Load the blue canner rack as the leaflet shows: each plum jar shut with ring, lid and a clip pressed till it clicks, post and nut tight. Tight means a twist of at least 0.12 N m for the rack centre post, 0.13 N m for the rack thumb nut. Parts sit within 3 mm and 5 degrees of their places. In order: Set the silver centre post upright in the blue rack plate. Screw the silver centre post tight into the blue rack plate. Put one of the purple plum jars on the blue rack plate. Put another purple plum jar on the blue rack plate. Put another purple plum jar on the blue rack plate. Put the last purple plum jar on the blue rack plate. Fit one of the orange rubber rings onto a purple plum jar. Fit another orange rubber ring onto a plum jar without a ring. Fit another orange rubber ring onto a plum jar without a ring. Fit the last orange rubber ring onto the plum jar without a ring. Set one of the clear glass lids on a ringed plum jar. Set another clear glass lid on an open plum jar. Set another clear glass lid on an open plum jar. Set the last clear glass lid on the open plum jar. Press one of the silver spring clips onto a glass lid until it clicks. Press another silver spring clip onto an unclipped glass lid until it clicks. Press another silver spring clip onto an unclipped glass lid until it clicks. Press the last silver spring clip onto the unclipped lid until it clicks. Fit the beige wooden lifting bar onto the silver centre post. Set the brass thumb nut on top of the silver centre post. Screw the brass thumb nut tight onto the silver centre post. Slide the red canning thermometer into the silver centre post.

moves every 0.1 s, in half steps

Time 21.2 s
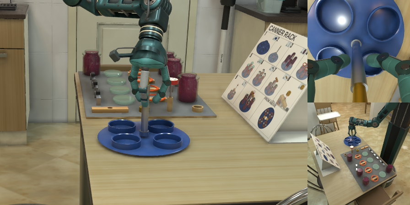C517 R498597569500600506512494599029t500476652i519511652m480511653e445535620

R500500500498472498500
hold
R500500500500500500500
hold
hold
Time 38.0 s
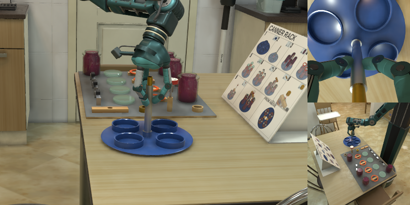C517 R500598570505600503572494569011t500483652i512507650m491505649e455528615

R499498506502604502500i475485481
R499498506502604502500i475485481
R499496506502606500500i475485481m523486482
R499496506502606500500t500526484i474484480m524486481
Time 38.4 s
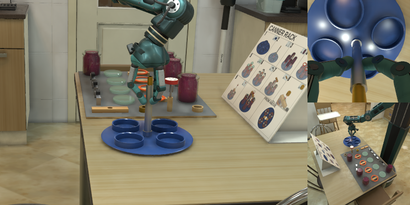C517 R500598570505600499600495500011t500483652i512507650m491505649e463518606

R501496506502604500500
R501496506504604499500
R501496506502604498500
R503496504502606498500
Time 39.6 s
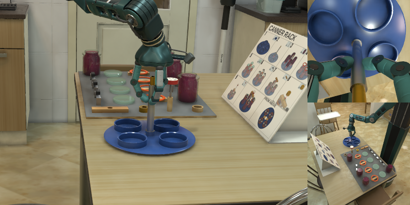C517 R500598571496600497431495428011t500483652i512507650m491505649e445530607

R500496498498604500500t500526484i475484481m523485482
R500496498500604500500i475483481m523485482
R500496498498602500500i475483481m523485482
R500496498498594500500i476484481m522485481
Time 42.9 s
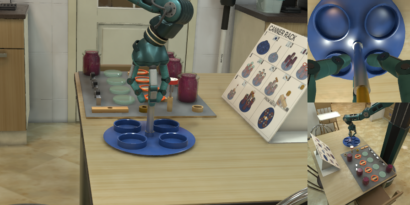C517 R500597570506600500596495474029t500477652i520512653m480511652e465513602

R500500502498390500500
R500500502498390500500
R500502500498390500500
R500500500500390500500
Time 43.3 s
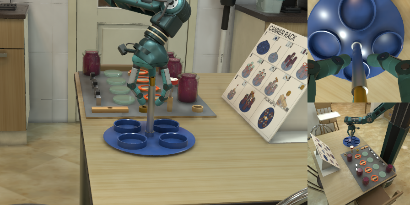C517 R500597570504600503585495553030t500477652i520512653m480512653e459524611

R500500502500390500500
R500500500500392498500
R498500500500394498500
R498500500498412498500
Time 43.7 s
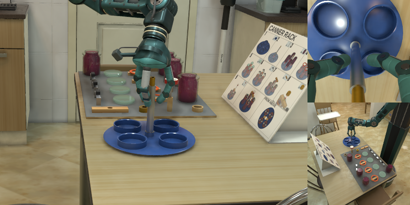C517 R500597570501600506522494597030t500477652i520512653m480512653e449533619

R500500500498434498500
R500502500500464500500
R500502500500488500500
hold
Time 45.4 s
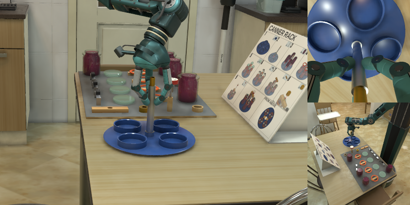C517 R501598570505600503584494554012t500485651i512507651m487507652e458525613

R500496500500604502500m519489488
R500498500500604502500t500514493i483490489
R500496500502604500500t500513493m518489488
R500496500502604500500
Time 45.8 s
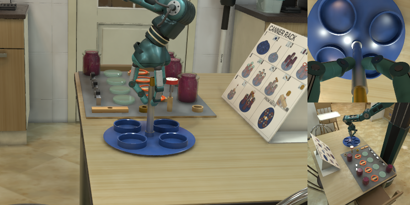C517 R501598570506600499598494481012t500485651i512507651m487507652e465514603

R500496500500606500500
R500496500500606500500
R498496500502604500500
R498496500502602500500
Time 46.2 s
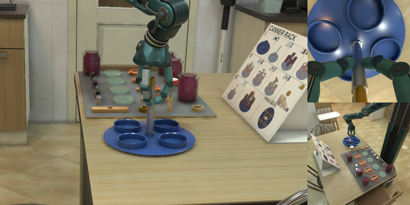C517 R501598570503600496556495417012t500485651i512507651m487507652e464511597

R498498500500604500500
R498498500500604500500
R498496500500604498500
R498496502500604498500
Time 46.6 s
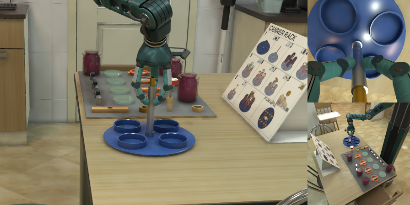C517 R501598570499600495482495402012t500485651i512507651m487507652e454521600

R498496502500604498500
R498496502500604500500
R498496502498604500500
R498496502498606498500
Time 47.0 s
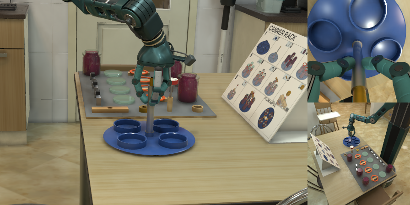C517 R501598570495600498419495442012t500485651i512507651m487507652e444531608

R500496502498606498500
R500496502498602500500
R500496502498592500500
R500496502496582499500
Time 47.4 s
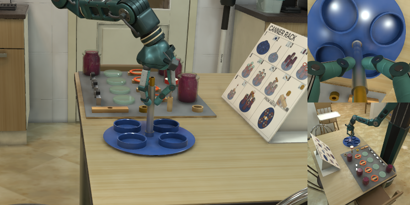C517 R501598570494600502400494505012t500485651i512507651m487507652e439536616

R502496502496562499500
R502496502498542498500
R502496502498522500500
hold
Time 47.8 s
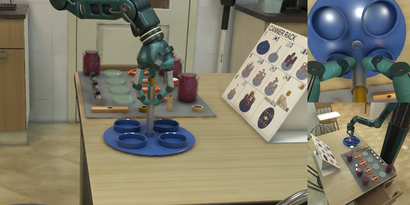C517 R501598570496600504411494545012t500485651i512507651m487507652e438537619

hold
R502496502498502500500t500510495i487493493m514491492
R502496502498500500500t500503499i495497498m505497498
R502496502498484500500t500499500i501500500m499500500
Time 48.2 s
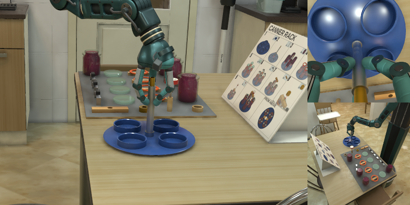C517 R501598570495600504412494546013t500485651i513507652m487508652e438537619

R500496502498462500500t500499500m499501500
R500498500498438500500t500498499i501500499m498501499
R498500500498420500500t500498500i501500499m498501500
R500500500500404498500t500495500i504502499m496503500
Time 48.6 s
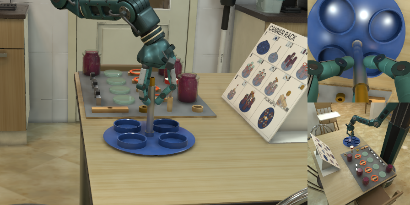C517 R501597570494600500400494506018t500482651i515509652m485509651e439536617

R500500498502396498500i505503500m495503501
R500498498500392500500t500496501i506503501
R500498500500390500500i503502501
R500500500500390500500
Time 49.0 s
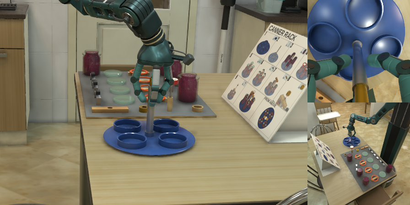C517 R501597570496600496426495433029t500478652i520512652m481511652e445531608

R500500500500390500500
R500500500500390500500
R500498500500390502500
R500498500500390502500
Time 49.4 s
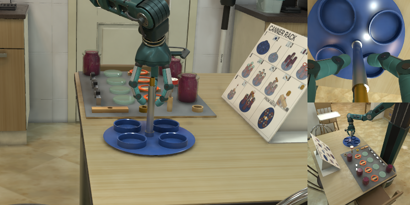C517 R501597570500600494498494400030t500477652i521512652m480511652e455520600

R500498500500392500500
R500500500500392500500
R500498500500390502500
R502498502500390500500
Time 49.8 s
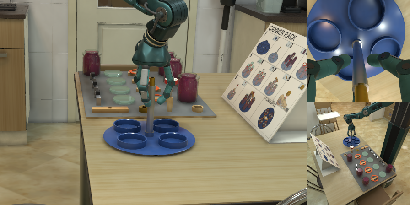C517 R501597570504600496571495430030t500477652i521512652m480511652e466509597

R502500502500390500500
R498500502498390500500
R500498500498390500500
R500500502498390500500
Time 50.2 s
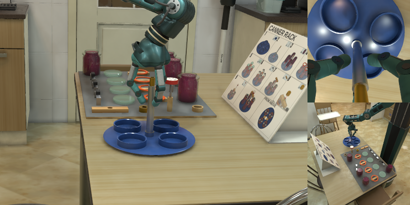C517 R501597570506600501600494505030t500477652i521512652m480511652e464517606

R502500500500392500500
R500502500500390500500
R500502500498390498500
R498502502498390498500
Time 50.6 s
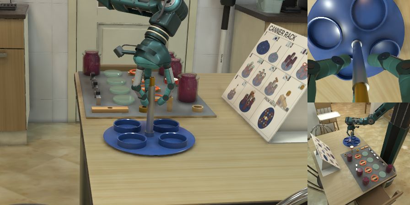C517 R501597570504600505565494576030t500477652i521512652m480511652e455528615

R498500502500394500500
R500500500500412500500
R500500498498434498500
R500500500498462498500
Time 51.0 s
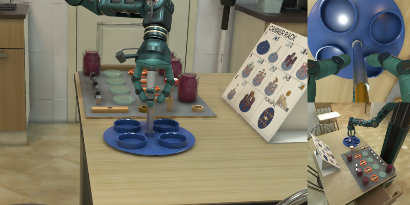C517 R501597570500600505505495600030t500477652i521512652m480511652e446534620

hold
hold
hold
R503500504502502500500t500505500i496498500m504498500
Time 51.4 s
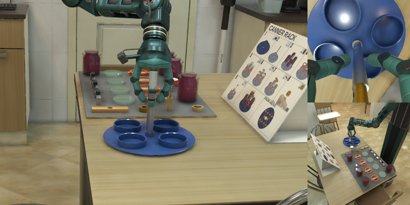C517 R501597570500600505499495600029t500477652i521512652m480511652e445535620

R505500505
R505500503500504500500t500505500i496497500m504498500
R502500502500510500500t500505500i496497500m504497500
R500500502500524500500t500500499i496497500m504498500
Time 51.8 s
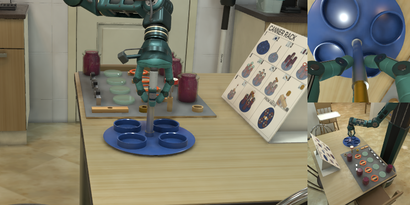C517 R502597571500600506505494600019t500482653i516509653m485509653e446534620

R500500502500540500500t500502499i499499499m501499499
R500500502500560500500t500511495i489493493m511494493
R500500500500580500500t500520490i479488486m521488486
R498500502500596502500t500528484i470483477m528484478
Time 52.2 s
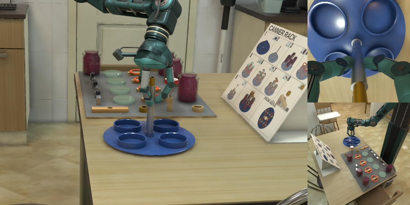C517 R502598570504600504552494585012t500483652i513508651m491505649e452531618

R499498504502604502500t500528483i470483476
R499498506502608502500i471483477m525486480
R499498506502610502500t500526484i471483478m524486481
R499498506502612500500i472483478m523486481
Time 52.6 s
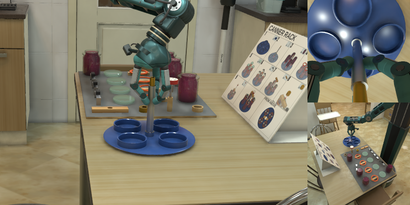C517 R502598570506600501598495521011t500484652i513508651m491505649e462521610

R499498508502612500500
R501498508502610500500
R501498508504610499500t500527484i471482477m524485480
R503496506504610499500
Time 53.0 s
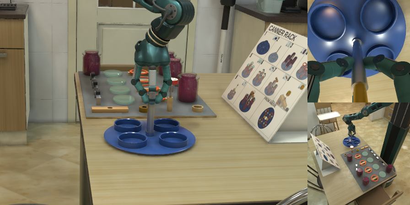C517 R501598570504600496582495443011t500484652i513508651m491505649e467509600

R503496506502612498500
R505498505502612498500i471482477m525485480
R503496504502610498500t500526484i471482477m524485480
R504498501502612498500i471482477
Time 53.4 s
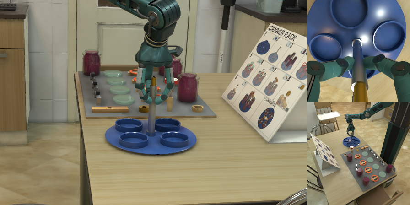C517 R501598571500600495514495401011t500484652i513508651m491505649e460516598

R504498499500612498500i471482477
R504496497500610498500i472482478m524485481
R506496497498610498500t500525485i472482478m524485481
R505498495498610500500i472482477m523486481
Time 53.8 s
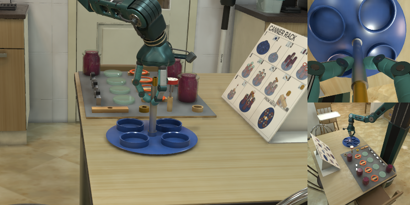C517 R501598571496600496437494422009t500484652i513508651m494504648e448527605

R503498495500610498500i472481478m522487483
R503498495498600498500i472481478m518488485
R503496493498588500500i473481478m516490487
R501496494498574500500t500525485i473481479m515490488
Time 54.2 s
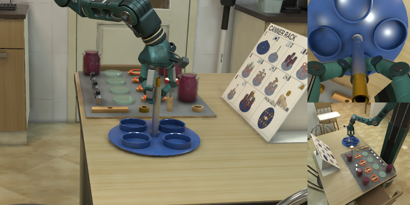C517 R502597572495600501402495481000t500490649i509505649m500500644e441534613

R500498490496562499500t500522487i479484483m513493489
R499502494496550501500t500516491i480489486m511494492
R499500492496542501500t500495503i504502504m489507508
R497500492498538500500t500499501i499499501m495503505
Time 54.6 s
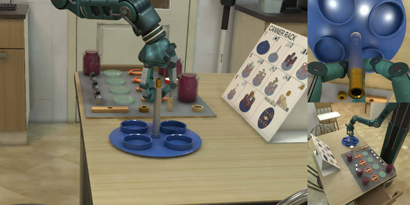C517 R502597572496600502401496516001t500489651i510506651m497502647e439537618

R496502491498534502500t500507496i489494493m504498498
R498502488498532502500t500497502i502501501m493504504
R496502491498524502500t500496503
Rt500495504
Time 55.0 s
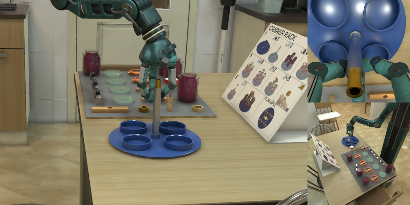C517 R502597572496600503407495535007t500489651i511506651m490506652e438537619

Rt500495503
R500500498500500500500t500495502
hold
hold
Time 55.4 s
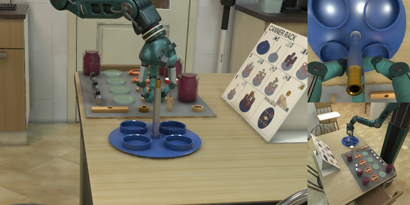C517 R503597572497600503407496536012t500485653i512507652m488507653e438537620

Rt500498501
hold
Ri501501501
Rt500492500i506503501m494503500
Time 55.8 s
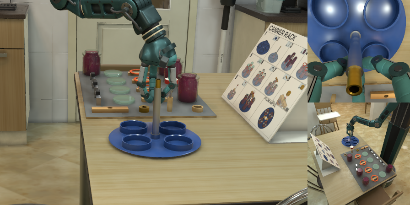C517 R502597572497600503407496536013t500484654i512507652m488507653e438537619

R497502496500498502500t500485499i511506500m489506500
Rt500483499i511506500m489506500
R500502498500498500500t500486499
R498502502500496500500t500498499
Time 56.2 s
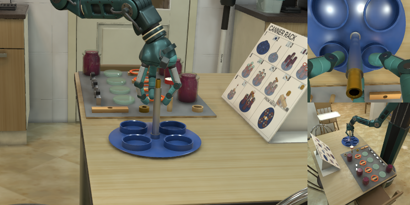C517 R503597571497600503406496534041t500466653i523513653m477513653e438537619

Rt500505500
R498500500500498500500
R500500500500498500500t500504500
R502500498498498502500
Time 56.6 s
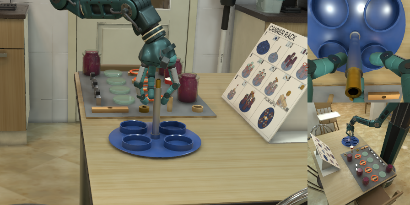C517 R502597572496600503406495533038t500472652i524514653m476514653e438537619

R505500493497498505500
R506500487
R507500482
R507498480
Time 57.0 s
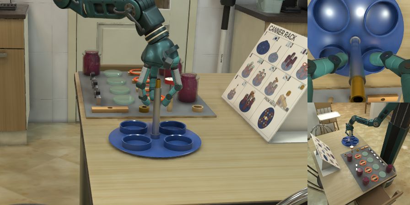C517 R504597569494600502405494532038t500472652i524514653m476514653e440536617

R507500482
R504500489500490500500
R502500498500472500500
R500500502500450500500
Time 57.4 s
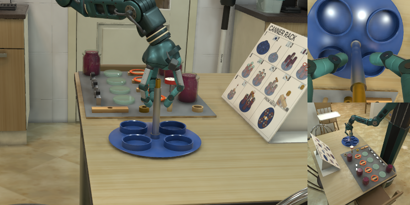C517 R504597567494600501402494518038t500472652i524514653m476514653e442534615

R500500500500432500500
R500500500500416500500
R500500500502406500500
R500498498502402500500
